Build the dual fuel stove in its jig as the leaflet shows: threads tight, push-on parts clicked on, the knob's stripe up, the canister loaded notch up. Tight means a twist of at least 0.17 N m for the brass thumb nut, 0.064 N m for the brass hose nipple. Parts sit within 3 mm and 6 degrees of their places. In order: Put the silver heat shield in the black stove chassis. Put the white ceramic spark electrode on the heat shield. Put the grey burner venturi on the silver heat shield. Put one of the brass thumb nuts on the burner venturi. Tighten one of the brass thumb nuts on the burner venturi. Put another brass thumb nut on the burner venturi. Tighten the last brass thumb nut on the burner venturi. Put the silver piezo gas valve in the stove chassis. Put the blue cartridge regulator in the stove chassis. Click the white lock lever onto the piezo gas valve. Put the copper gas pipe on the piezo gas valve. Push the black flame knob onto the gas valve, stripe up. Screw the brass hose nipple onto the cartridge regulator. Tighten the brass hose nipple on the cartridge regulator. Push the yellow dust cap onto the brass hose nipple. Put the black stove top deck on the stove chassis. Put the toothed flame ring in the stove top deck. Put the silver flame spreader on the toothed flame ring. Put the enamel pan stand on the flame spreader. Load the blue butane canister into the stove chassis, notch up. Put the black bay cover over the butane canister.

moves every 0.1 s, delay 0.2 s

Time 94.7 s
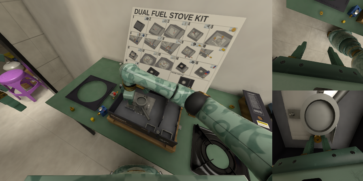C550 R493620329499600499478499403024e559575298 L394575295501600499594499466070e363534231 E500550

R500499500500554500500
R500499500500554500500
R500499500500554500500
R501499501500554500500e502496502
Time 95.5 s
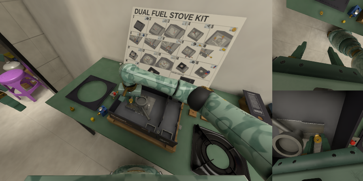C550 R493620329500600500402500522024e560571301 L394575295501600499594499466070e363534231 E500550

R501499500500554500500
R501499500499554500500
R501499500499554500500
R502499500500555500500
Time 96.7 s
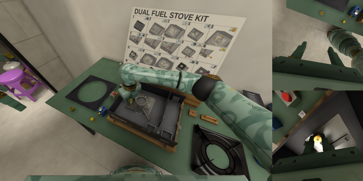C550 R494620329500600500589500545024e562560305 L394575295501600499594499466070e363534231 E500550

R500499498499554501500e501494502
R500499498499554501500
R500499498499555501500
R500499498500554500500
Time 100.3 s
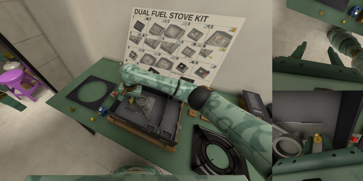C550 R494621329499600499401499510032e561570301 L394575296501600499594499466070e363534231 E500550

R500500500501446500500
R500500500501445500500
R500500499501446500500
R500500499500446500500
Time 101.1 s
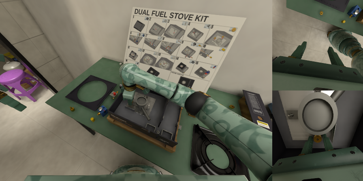C550 R494620329499600499485499401032e559575298 L394575295501600499594499466070e363534231 E500550

hold
R501500500500500500485
hold
hold
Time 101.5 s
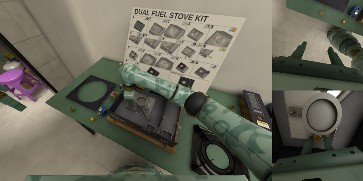C550 R493620329499600499490499401032e559576298 L394575295501600499594499466070e363534231 E500550

hold
R500499500500504500500
R500499500500522500492e500500500
R500499500500542500500
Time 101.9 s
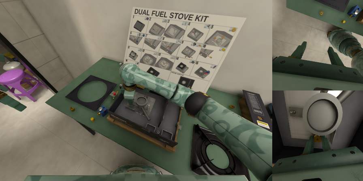C550 R494620329499600499489499401024e559576298 L394575295501600499594499466070e363534231 E500550

R500499500500552500500
R500499500500554500500
R500499500500554500500
R500499500500554500500
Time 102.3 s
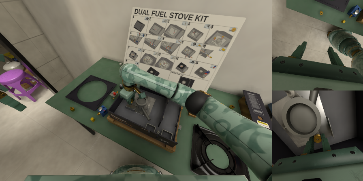C550 R493620329499600500428499431024e560574299 L394575295501600499594499466070e363534231 E500550

R500499500500554500500e501496502
R500499500499554500500
R500499500499554500500
R500499500500554500500
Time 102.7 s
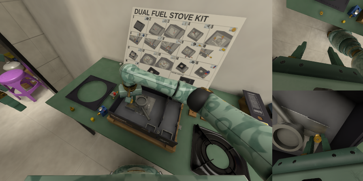C550 R493620329499600500400499492024e560572300 L394575295501600499594499466070e363534231 E500550

R500499500500555500500
R500499500500555500500
R500499500500554500500
R500499500500554500500
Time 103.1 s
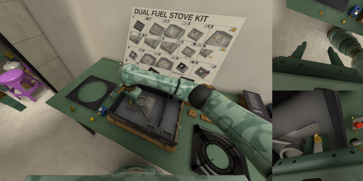C550 R493620329500600500431500573024e561568302 L394575295501600499594499466070e363534231 E500550

R501499500500554500500
R501499500500554500500e502495502
R500499500500554500500
R500499500500554501500
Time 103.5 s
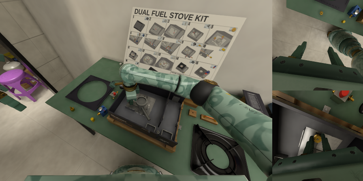C550 R494620329500600500492500600024e562565303 L394575295501600499594499466070e363534231 E500550

R500499499500555501500
R500499499499555500500
R500499499499554500500
R500499499499554500500
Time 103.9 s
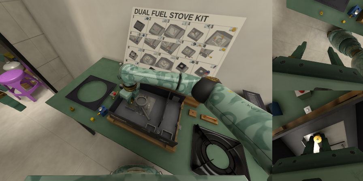C550 R494620329500600500566500575024e562563304 L394575295501600499594499466070e363534231 E500550

R500499499500554501500
R500499499500553501500
R500499499500553501500e500493502
R500499499499555501500
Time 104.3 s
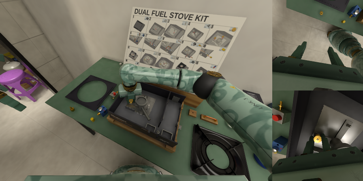C550 R494620329500600500600500507024e562558305 L394575295501600499594499466070e363534231 E500550

R500499499499555501500
R500499499500550500500
R500499499500532500500
R500499499500512500500
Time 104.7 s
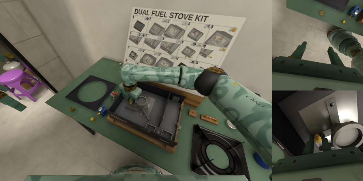C550 R494621329499600499575500434024e562555306 L394575295501600499594499466070e363534231 E500550

hold
hold
R500499499500500500510
R500499499500500500508
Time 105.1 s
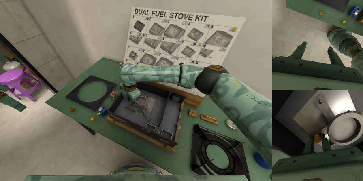C550 R494621329500600499561500421024e562553307 L394575295501600499594499466070e363534231 E500550

R500499500500496500500
R500500500500478500500
R500500500500458500500
R500500500500448500500
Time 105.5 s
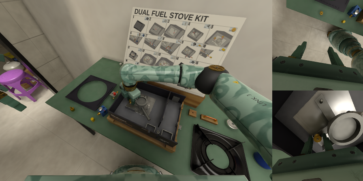C550 R494620329500600499565500424032e562553307 L394575295501600499594499466070e363534231 E500550

R501499500501446500500
R501499499501446500500e501512497
R500500500501446500500
R500500500500446500500
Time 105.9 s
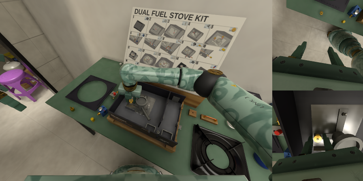C550 R494620329499600500599500489032e562557306 L394575295501600499594499466070e363534231 E500550

R500500500500446499500
R500500499500447499500
R500500499501447500500
R500499500501446500500
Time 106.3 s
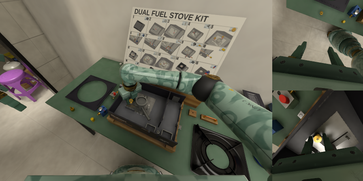C550 R493621329500600499578501562032e562561305 L394575295501600499594499466070e363534231 E500550

R501500500501445500500
R500499500500446500500
R501500499500445500500e498511496
R500499499500446500500
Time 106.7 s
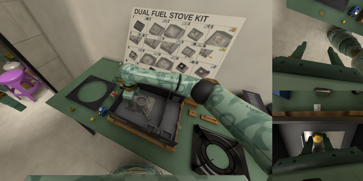C550 R494621329499600500511500599032e562564304 L394575295501600499594499466070e363534231 E500550

R500500499501446500500
R500500500501447500500
R500500500501446500500
R501500500501445500500
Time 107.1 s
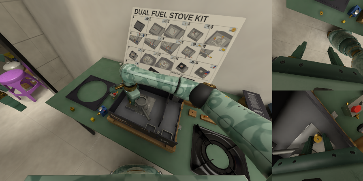C550 R493621329499600500437500578032e561568302 L394575295501600499594499466070e363534231 E500550

R500499500500446500500
R500500499500447499500
R500500499501446500500e497509496
R500500500501445500500
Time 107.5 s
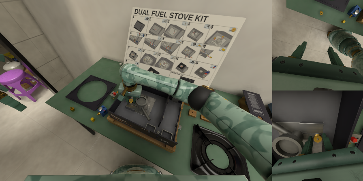C550 R493621329499600499401499510032e561570301 L394575295501600499594499466070e363534231 E500550

R500500500500446500500
R500499500500446500500
R501499500500446500500
R501500499501446500500
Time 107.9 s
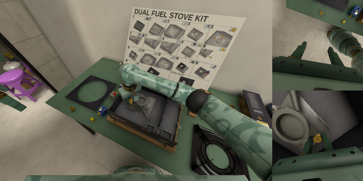C550 R493621329499600499423499437032e559573300 L394575295501600499594499466070e363534231 E500550

R500500499501450500500e497509495
R500499500500468500500
R500500500
hold
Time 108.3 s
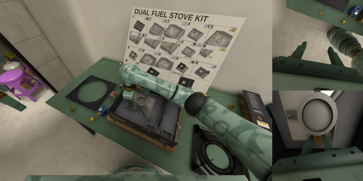C550 R493620329499600500485499401032e559576298 L394575295501600499594499466070e363534231 E500550

hold
R500499499500500500485
hold
hold
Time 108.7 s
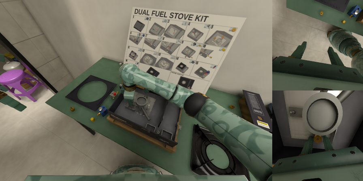C550 R493621329500600499490499401024e558576298 L394575295501600499594499466070e363534231 E500550

hold
R500500500500504500500
R500500500500522500500
R500500500500542500500
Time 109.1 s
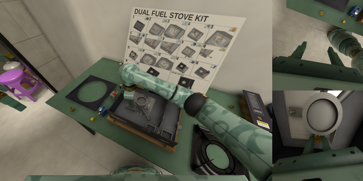C550 R493621329500600499489499401024e558576298 L394575295501600499594499466070e363534231 E500550

R500500500500552500500
R500500500500554500500
R500500500500554500500
R500500500500555500500
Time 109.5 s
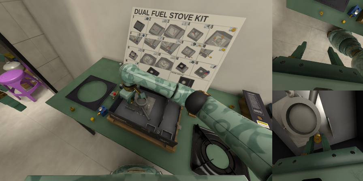C550 R493621329500600499435499424024e559575299 L394575295501600499594499466070e363534231 E500550

R500500500500554500500e502497502
R500500500500554501500
R500499500500554501500
R500499500500554500500
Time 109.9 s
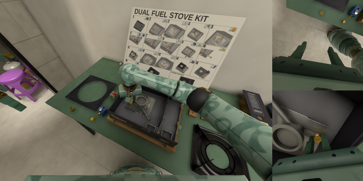C550 R493620329499600500400499502024e560572300 L394575295501600499594499466070e363534231 E500550

R500499500500554500500
R500499500500555500500
R500499500500554500500
R500499500500554500500
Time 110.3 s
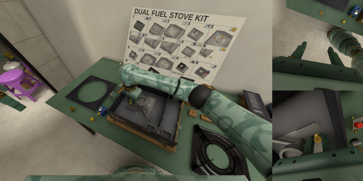C550 R493620329500600500431500572023e561568302 L394575295501600499594499466070e363534231 E500550

R500499500500554501500e501495502
R500499500500554501500
R500499500499554501500
R500499500499554500500
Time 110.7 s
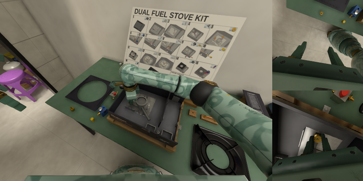C550 R493621329500600500493500600023e562566303 L394575295501600499594499466070e363534231 E500550

R500499500499554500500
R500499500500554500500
R500499500500554500500
R500499499500554500500
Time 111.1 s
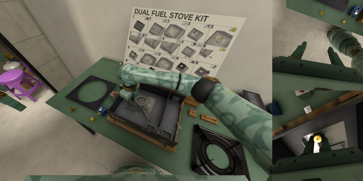C550 R493621329500600500566500575023e562563304 L394575295501600499594499466070e363534231 E500550

R500499499500554500500e501494502
R500499499500554501500
R500499499500554501500
R500499499500554500500
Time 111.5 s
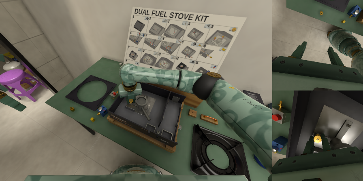C550 R494621329500600500600500507023e562559305 L394575295501600499594499466070e363534231 E500550

R500499499499554500500
R500499499499550501500
R500499499500533500500
R500499499500513500500
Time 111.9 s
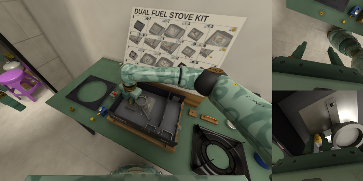C550 R494621329500600499576500434023e562555306 L394575295501600499594499466070e363534231 E500550

hold
hold
hold
R500499499500500500510
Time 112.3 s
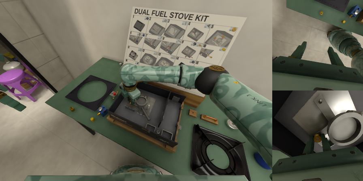C550 R494621329500600499561500421023e562554306 L394575295501600499594499466070e363534231 E500550

R500499499500500500508
hold
hold
R500500500500496500500
